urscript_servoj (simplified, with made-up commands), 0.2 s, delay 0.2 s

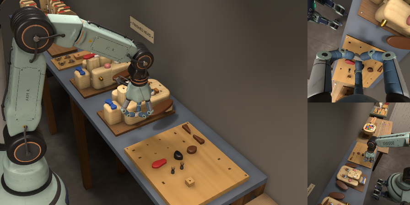R joints -1 0 114 4 59 -3, 375 19 143, -1 6 -100, 100 4 -1, 14, tips 0 -20 132, 11 6 132, -10 6 133. Torso joints 275. Base. Camera -16 -933 957, 35 73 -59, 91 -42 2
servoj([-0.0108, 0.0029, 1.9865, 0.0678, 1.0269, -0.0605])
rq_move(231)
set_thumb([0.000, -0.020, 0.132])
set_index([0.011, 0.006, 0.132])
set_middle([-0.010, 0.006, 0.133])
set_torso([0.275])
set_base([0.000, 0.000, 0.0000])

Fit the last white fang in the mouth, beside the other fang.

servoj([-0.2176, 0.0301, 1.7856, 0.0400, 1.1905, 0.1649])
rq_move(255)
set_thumb([0.000, -0.014, 0.129])
set_index([0.003, 0.002, 0.126])
set_middle([-0.001, 0.002, 0.127])
